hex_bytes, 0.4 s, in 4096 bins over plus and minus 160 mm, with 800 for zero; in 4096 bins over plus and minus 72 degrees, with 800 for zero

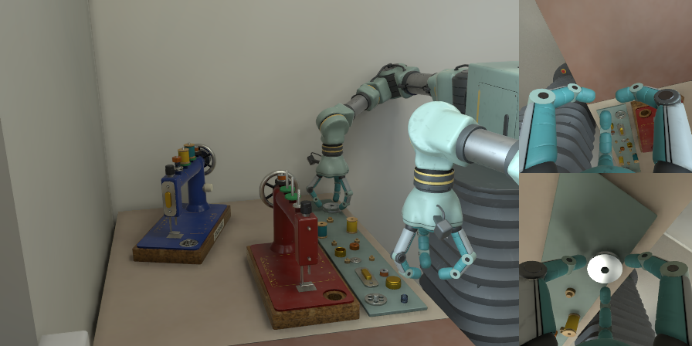R 194 572 1582, 0 100 0, 99 0 14, 62, tips 0 -39 140, 34 19 141, -33 19 140. L 259 433 845, 0 100 0, -91 0 -40, 33, tips 0 24 133, 21 -12 132, -21 -12 132. Base. Camera 600, -1 29 96, 100 3 0

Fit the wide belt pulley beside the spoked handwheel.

7FB7FD87C800800800A548008427AE7B07DE79F8507D67A2800800800800800800C42800800800800800800800800800800800800
